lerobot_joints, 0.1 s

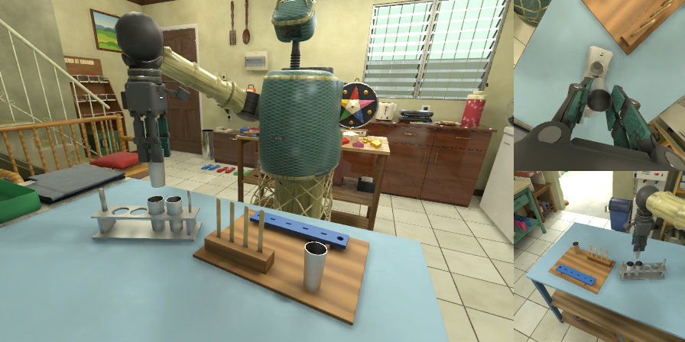R joints 118 25 68 84 -64 -84 -64, 821 -43 220, 0 1 -100, 89 46 1, 35. Torso joints 518. Camera 1193 415 363, -84 -44 -32, -47 88 1
{"j1.pos": 118.0, "j2.pos": 24.8, "j3.pos": 68.5, "j4.pos": 84.1, "j5.pos": -63.7, "j6.pos": -83.9, "j7.pos": -64.2, "grip.pos": 31, "t1.pos": 517.8}

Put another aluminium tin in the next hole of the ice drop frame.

{"j1.pos": 117.4, "j2.pos": 27.8, "j3.pos": 67.6, "j4.pos": 83.9, "j5.pos": -65.1, "j6.pos": -84.1, "j7.pos": -67.2, "grip.pos": 28, "t1.pos": 517.5}
